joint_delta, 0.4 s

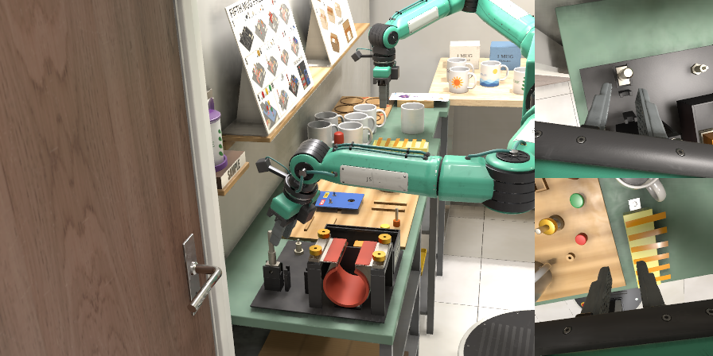R joints 120 39 -118 103 111 -77 54, 573 -192 191, 0 0 -100, 5 -100 0, 30. L joints 89 84 -86 83 97 -69 -17, 591 650 152, 41 -11 -91, -26 -97 0, 29. Torso joints 566. Base. Camera 69 1851 849, 38 -84 -39, -92 -38 -7

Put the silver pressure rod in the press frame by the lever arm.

R434372503426492561538500 L500501500501500499500500 B500500500
